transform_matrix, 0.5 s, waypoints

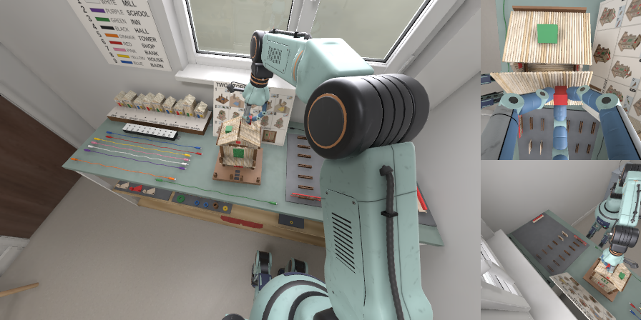R 536 284 1027, -3 11 -99, 91 -40 -7, 14, tips 0 -17 146, 15 8 146, -10 4 144. Base. Camera 43 224 1478, 53 11 -84, 21 -98 0
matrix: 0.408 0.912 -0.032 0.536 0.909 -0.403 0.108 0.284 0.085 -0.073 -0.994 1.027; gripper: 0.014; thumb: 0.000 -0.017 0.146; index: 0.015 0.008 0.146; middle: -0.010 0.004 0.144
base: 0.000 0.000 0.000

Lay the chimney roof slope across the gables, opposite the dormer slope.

matrix: 0.452 0.890 -0.052 0.539 0.890 -0.446 0.091 0.286 0.057 -0.088 -0.994 1.014; gripper: 0.000; thumb: 0.001 -0.007 0.141; index: 0.009 0.000 0.142; middle: -0.008 0.003 0.143
